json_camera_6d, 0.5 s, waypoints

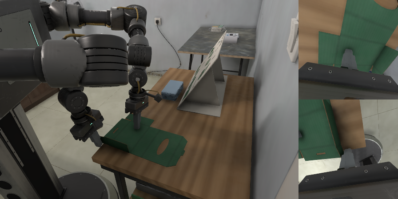R -191 163 728, 23 79 57, -42 61 -67, 0. L -51 109 808, -4 94 34, -44 29 -85, 0. Camera 536, -7 -84 -54
{"right": {"position": [-0.191, 0.163, 0.728], "rotation": [0.877, 0.080, -0.474, -0.420, 0.609, -0.673], "gripper": 0.000}, "left": {"position": [-0.051, 0.109, 0.808], "rotation": [0.897, 0.181, -0.402, -0.439, 0.288, -0.851], "gripper": 0.000}}

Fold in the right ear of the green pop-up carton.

{"right": {"position": [-0.153, 0.143, 0.754], "rotation": [0.877, 0.083, -0.473, -0.421, 0.607, -0.674], "gripper": 0.000}, "left": {"position": [-0.050, 0.113, 0.809], "rotation": [0.898, 0.179, -0.402, -0.438, 0.288, -0.851], "gripper": 0.000}}
